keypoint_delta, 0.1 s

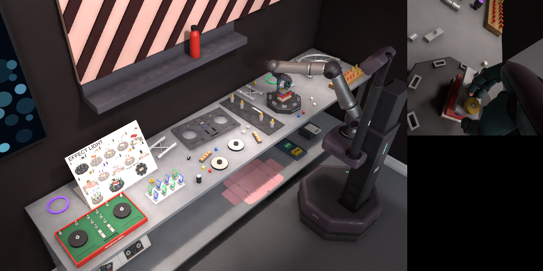R 497 1448 2069, 0 100 0, 88 0 47, 38, tips 14 20 124, 24 73 125, 6 73 125, -10 41 60, -22 41 55. Base. Camera 1588, -1 67 75, 100 1 0

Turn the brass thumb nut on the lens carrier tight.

R498501500522499482478499517t501501500i500500500m500501500r500499505l500499503 B500500500
